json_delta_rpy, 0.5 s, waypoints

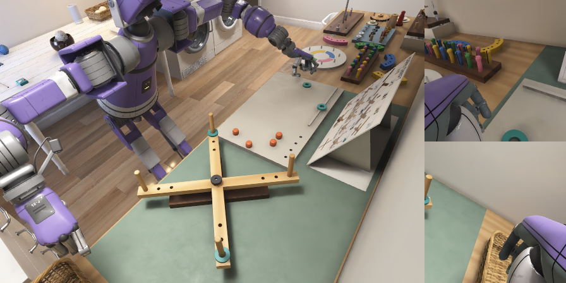R 470 -545 240, 0 0 -100, 99 -17 0, 29, tips 16 16 107, 16 77 108, 6 44 74, -10 40 66. L 501 535 53, 34 -29 -89, -64 -77 0, 29, tips 16 -16 107, 16 -78 107, 6 -43 74, -10 -40 66. Base. Camera 876 -542 736, -49 52 -70, 79 61 -10

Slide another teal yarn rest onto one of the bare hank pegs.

{"right": {"grip": 0.31, "index": {"index_x": 0.0, "index_y": 0.1, "index_z": 0.0}, "middle": {"middle_x": 0.0, "middle_y": 0.0, "middle_z": 0.5}, "ring": {"ring_x": 0.0, "ring_y": -0.1, "ring_z": -0.8}}, "left": {"position": {"x": 21.7, "y": -19.2, "z": -37.5}, "rotation": {"roll": -0.1, "pitch": -0.1, "yaw": 0.2}, "grip": 0.30, "thumb": {"thumb_x": -0.3, "thumb_y": -0.6, "thumb_z": -0.6}, "index": {"index_x": 0.0, "index_y": 0.0, "index_z": -0.1}, "middle": {"middle_x": 0.0, "middle_y": 0.0, "middle_z": 0.1}, "ring": {"ring_x": 0.0, "ring_y": -0.3, "ring_z": -0.5}}, "base": {"forward": 0.0, "left": 0.1, "turn_left": 0.0}}
